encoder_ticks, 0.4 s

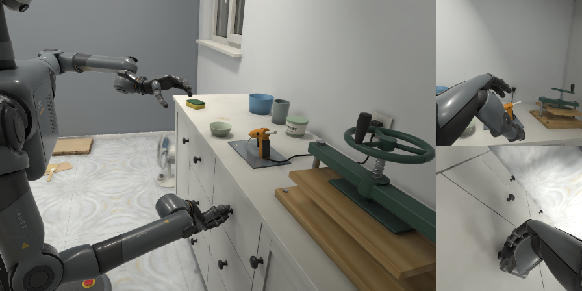R joints 4 19 -18 92 -150 32 10, 619 -87 82, 98 21 7, 0 33 -94, 25, tips 17 23 124, 25 66 125, 6 64 125, -14 59 121. L joints -12 92 16 133 -142 7 -75, 500 140 423, 40 -81 -42, -85 -15 -51, 80, tips 17 1 124, 28 -95 125, 6 -95 125, -17 -95 121. Torso joints 495. Camera 299 -843 689, 32 86 -40, 94 -32 6
2097,2260,1844,3098,337,2409,2162,25,17,23,124,25,66,125,6,64,125,-14,59,121,1915,3090,2229,3558,435,2127,1195,80,17,1,124,28,-95,125,6,-95,125,-17,-95,121,495

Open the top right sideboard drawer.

2063,2259,1844,3136,321,2414,2165,11,21,60,110,23,44,117,6,53,120,-14,58,121,1952,3088,2186,3554,404,2119,1179,80,16,1,123,28,-95,125,6,-95,125,-16,-95,121,495
